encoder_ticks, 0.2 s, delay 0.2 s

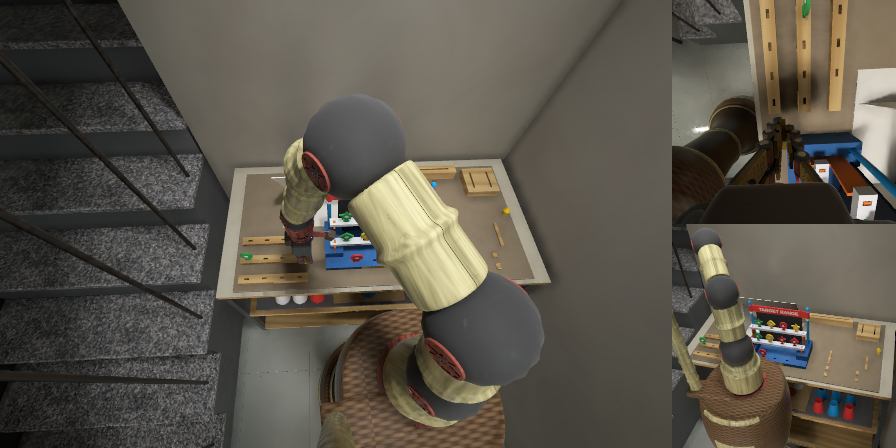R joints -30 13 45 102 2 19 -56, 417 230 144, 0 1 -100, 100 -10 0, 5. Torso joints 322. Base. Camera 42 186 1035, 48 -7 -88, -14 -99 0
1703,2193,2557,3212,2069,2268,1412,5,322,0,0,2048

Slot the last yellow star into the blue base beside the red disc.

1844,2132,2567,3283,2053,2252,1286,0,322,0,0,2048
